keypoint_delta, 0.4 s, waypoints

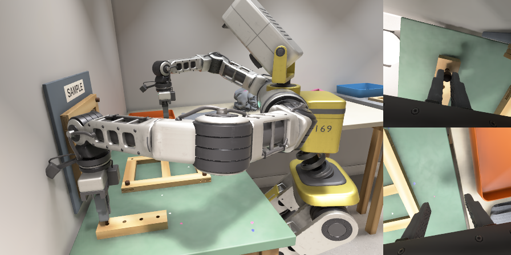R -122 277 962, 0 100 0, -15 0 99, 60. L -220 353 456, 0 100 0, -16 0 99, 13. Base. Camera 408, -2 32 95, 100 5 0

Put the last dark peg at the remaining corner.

R500500500500500500500500500 L506483530502499487498499513 B500500500
